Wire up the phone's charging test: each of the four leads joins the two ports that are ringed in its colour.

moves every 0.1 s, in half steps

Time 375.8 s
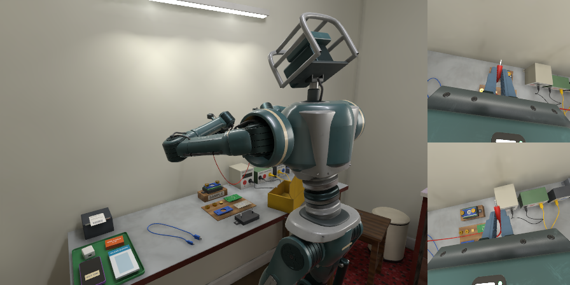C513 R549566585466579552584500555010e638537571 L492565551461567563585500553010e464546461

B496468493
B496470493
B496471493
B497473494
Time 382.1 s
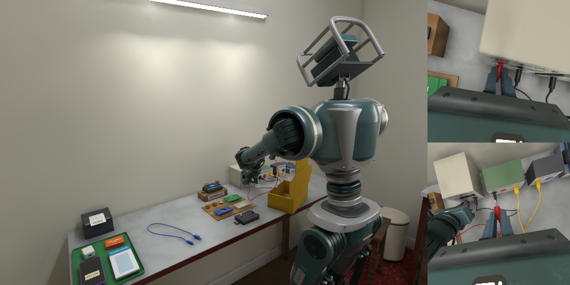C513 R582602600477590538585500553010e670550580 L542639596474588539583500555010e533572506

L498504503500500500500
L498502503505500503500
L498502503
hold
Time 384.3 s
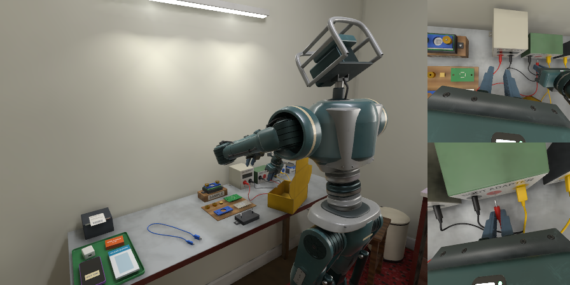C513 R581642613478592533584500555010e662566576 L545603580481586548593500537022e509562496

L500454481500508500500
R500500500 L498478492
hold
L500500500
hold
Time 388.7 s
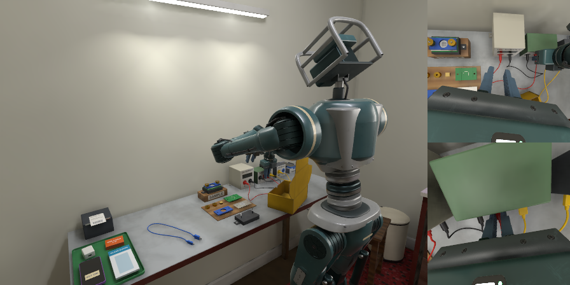C513 R578640618492599513583499555010e645563576 L545598578482586548594500535022e507559495

R500500500500500500512
hold
hold
hold
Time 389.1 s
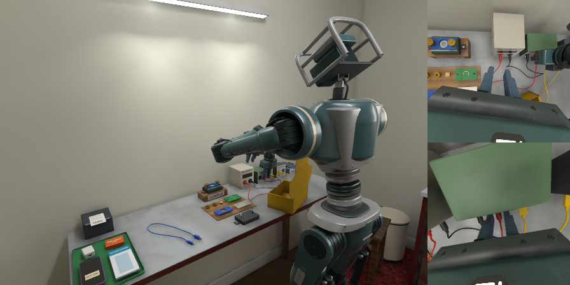C513 R578640618492599513583499555022e645563576 L545598578482586548594500535022e507559495

R501490498502500501500
R505470492503498502500
R515444483506496506500
R526422474509494508500
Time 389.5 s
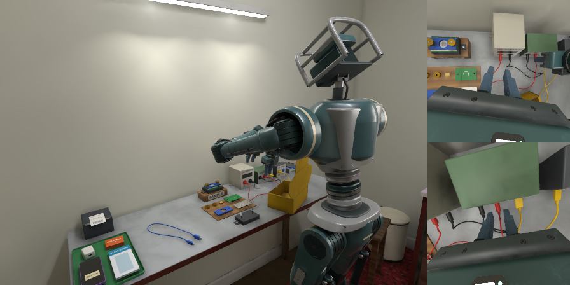C513 R580631615489598517582500557022e652560578 L545598578482586548594500535022e507559495

R538414465513492510500
R547410459514490511500
R548412457513490513500
R546420460511492512500
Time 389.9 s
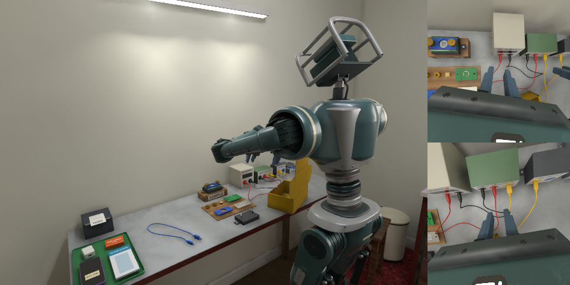C513 R590611607478594527578500562022e673552579 L545598578482586548594500535022e507559495

R538436469509494508500
R528452477507494507500
R516472486504496505500
R506488494
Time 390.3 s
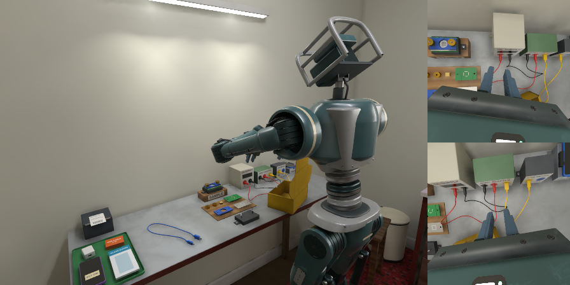C513 R595602602473591531576500565022e685548577 L545598578482586548594500535022e507559495

hold
hold
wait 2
B500501501
B500504502
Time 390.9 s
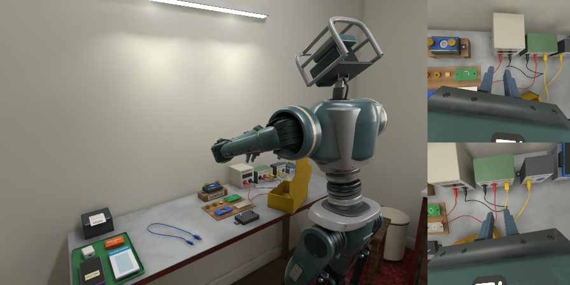C513 R595602602473591531576500565022e685548577 L545598578482586548594500535022e507559495

B501507503
B501511505
B501515508
B502519510
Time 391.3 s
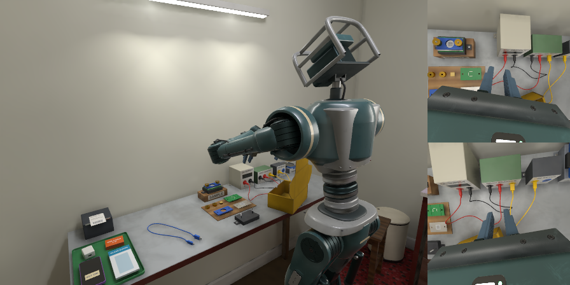C513 R589602600473591530575500566022e679548576 L539598575481586548593500536022e502559491

B502523511
B502526512
B502528514
B502530516
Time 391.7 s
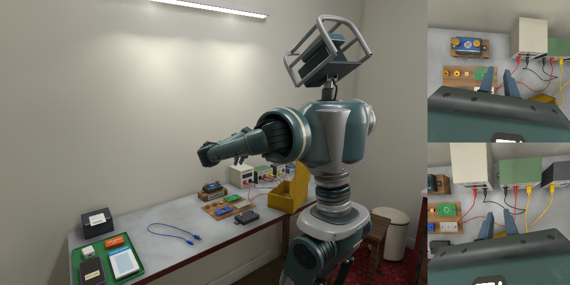C513 R574602593472591529572500569022e665548573 L525598566480586547592500540022e491559481

B502533517
B503535517
B503536517
B502537518
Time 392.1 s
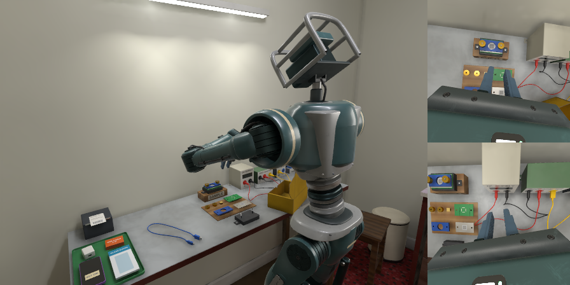C513 R554602584470591528569500573022e645548569 L506598554477586546589500545022e477559468

B502537519
B503538519
B503538519
B503537519
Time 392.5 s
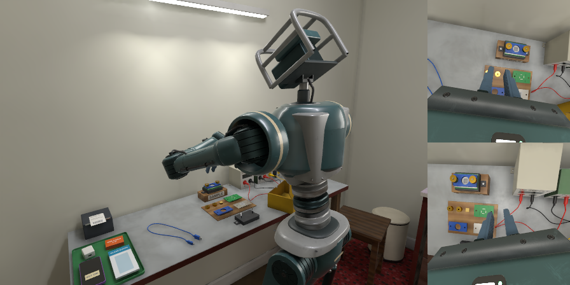C513 R532602572469591526564500577022e625548562 L487598540475586545587500550022e463559452

B502536518
B502535517
B502533517
B503530516
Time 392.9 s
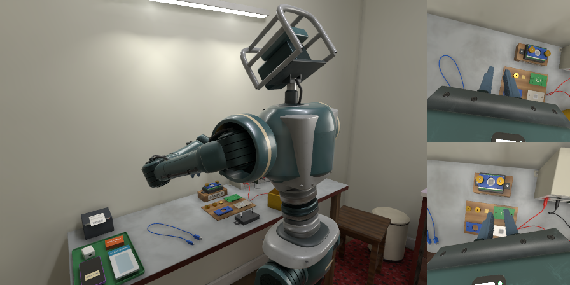C513 R513602560467591524560500580022e606548555 L469598525472586543584500554022e450559436

B502528514
B502526512
B502523511
B502519510
